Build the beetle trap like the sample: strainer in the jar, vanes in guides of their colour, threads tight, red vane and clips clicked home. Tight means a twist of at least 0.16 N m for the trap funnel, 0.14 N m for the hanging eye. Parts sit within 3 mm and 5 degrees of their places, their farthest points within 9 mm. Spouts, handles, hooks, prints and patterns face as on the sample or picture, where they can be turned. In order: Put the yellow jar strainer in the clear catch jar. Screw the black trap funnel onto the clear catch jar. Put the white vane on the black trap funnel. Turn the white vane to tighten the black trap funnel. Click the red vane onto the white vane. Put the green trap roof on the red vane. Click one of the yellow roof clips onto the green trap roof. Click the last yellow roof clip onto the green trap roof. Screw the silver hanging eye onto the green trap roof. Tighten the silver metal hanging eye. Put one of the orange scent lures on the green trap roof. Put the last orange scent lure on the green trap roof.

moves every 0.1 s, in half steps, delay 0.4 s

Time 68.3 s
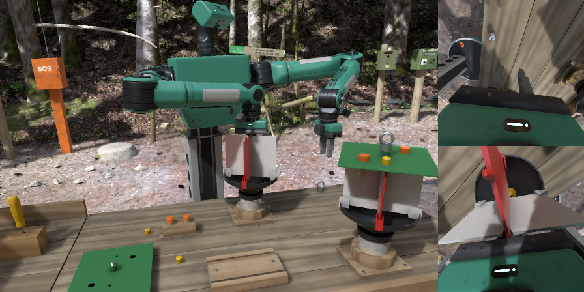C517 R523589510500600499405500531004e440527469 L595599527500600500526500403032e644519602

R496520500
R496510500
R496500500
R496498502
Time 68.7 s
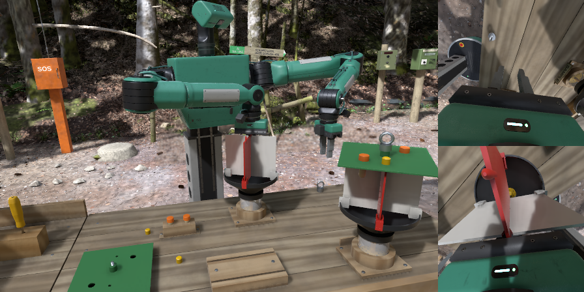C517 R523590510500600499405500531004e440527469 L595600527499600500526500403032e644519602

hold
hold
hold
R496494502
